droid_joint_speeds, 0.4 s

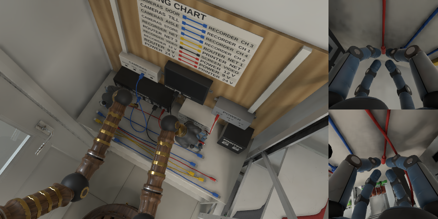R joints -27 28 15 69 -39 -89 59, 772 -175 44, 22 -50 -84, 62 -59 52, 23, tips 0 -21 179, 21 0 179, 0 21 179, -21 0 179. L joints -23 26 30 74 -44 -86 51, 753 355 45, 13 53 -84, -50 -69 -52, 22, tips 0 21 179, 21 0 179, 0 -21 179, -20 0 179. Torso joints 530. Base. Camera 409 -166 1264, 33 17 -93, 48 -88 0

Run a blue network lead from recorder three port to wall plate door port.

[-0.01, 0.04, -0.05, -0.04, -0.17, -0.30, -0.07, 0.83, 0.000, -0.005, 0.000, 0.003, 0.000, 0.000, 0.000, 0.005, 0.000, -0.006, 0.000, 0.000, -0.04, -0.01, -0.10, 0.02, -0.17, -0.20, -0.20, 0.83, 0.000, 0.006, 0.000, 0.006, 0.000, 0.000, 0.000, -0.006, 0.000, -0.006, 0.000, 0.001, 0.000, 0.000, 0.000, 0.000]
